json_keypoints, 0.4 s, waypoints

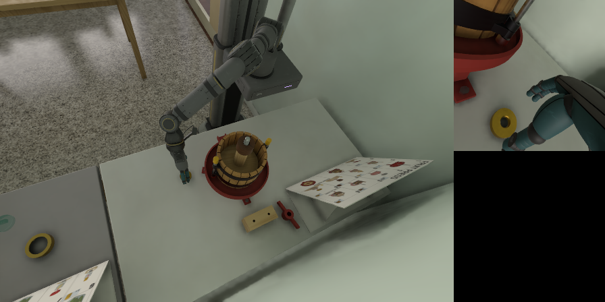R 375 -467 60, 2 1 -100, 99 -16 2, 72, tips 13 -3 105, 20 81 105, 5 82 105. Base. Camera 693 -522 832, -39 28 -88, 40 91 11
{"arm": {"points": [371.7, -468.3, 179.5, 329.0, -459.7, 58.5, 420.0, -474.7, 60.6], "thumb": [12.7, -3.3, 104.7], "index": [19.9, 81.5, 105.5], "middle": [5.5, 81.6, 105.1]}, "base": [0.0, 0.0, 0.000]}

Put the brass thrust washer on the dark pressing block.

{"arm": {"points": [372.3, -466.9, 171.4, 329.3, -459.4, 50.4, 420.3, -475.3, 52.3], "thumb": [13.3, -2.5, 104.7], "index": [19.9, 80.8, 105.4], "middle": [5.4, 81.6, 105.1]}, "base": [0.0, 0.2, 0.000]}
